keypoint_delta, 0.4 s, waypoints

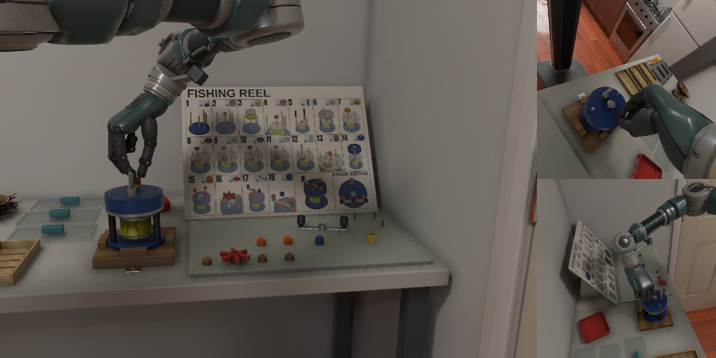R -233 221 884, 1 100 1, -83 1 -56, 1, tips 15 39 124, 21 57 125, 4 52 124, -10 40 66, -21 39 59. Base. Camera 361, 0 26 97, 100 -1 0

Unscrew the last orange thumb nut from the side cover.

R500504500484501518520500479t500500500i500500500m501520507r500500500l501500500 B500500500
